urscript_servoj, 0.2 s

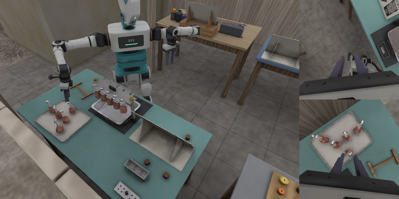R joints 107 79 -108 94 -98 92 108, 419 -538 169, -1 -21 -98, -100 5 0, 39. L joints 110 65 -82 123 -68 107 -98, 341 269 300, 0 0 -100, 33 -94 0, 38. Torso joints 388. Base. Camera 1490 -156 1091, -69 16 -70, 23 97 -1
servoj([1.8621, 1.3742, -1.8814, 1.6399, -1.7156, 1.6099, 1.8789]) # right
rq_move(178) # right
servoj([1.9135, 1.1262, -1.4292, 2.1443, -1.1880, 1.8618, -1.7182]) # left
rq_move(179) # left
set_torso([0.388])
set_base([0.000, 0.000, 0.0000])

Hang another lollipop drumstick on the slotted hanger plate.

servoj([1.8546, 1.4009, -1.8586, 1.5589, -1.6203, 1.5795, 1.7044]) # right
set_base([0.000, 0.000, 0.0001])
